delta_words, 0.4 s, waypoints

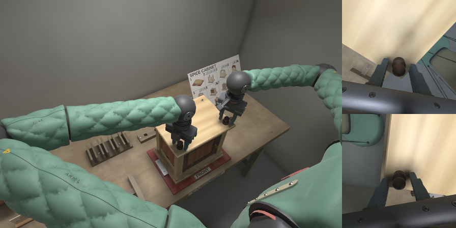R 256 683 593, 0 100 0, -82 0 57, 44. L 44 685 461, 1 100 0, 83 -1 -56, 44. Base. Camera 998, 1 74 67, 100 -1 0

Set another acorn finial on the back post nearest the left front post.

R right 15 up 75 away 28 ccw 12 open 12 L left 44 up 73 near 11 ccw 6 B500500500
